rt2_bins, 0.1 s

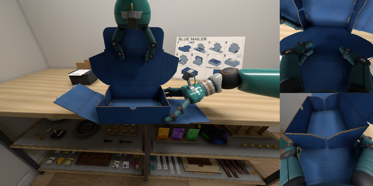R 493 -89 24, 0 89 -47, 100 -2 -3, 126, tips 0 -81 141, 12 83 140, -12 81 142. L 538 17 197, 36 -1 -93, 0 100 -1, 69, tips 0 44 145, 12 -43 147, -12 -43 147. Base. Head 0 30. Camera 198 0 247, 87 0 -50, 0 -100 0

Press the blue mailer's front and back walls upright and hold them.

0 128 128 128 128 128 128 0 128 128 128 128 128 128 128 128 128 143 128 126 128 128 128 113 128 128 128 128 128 128 128 128 128 128 128 128 128 128
